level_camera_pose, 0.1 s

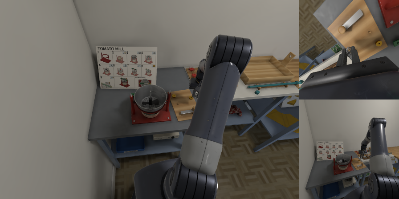R 288 666 573, 0 100 0, -98 0 20, 16. Base. Head -12 51. Camera 778, 0 78 63, 100 0 0
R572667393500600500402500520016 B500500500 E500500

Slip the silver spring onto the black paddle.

R565655392500600500401500516000 E501500
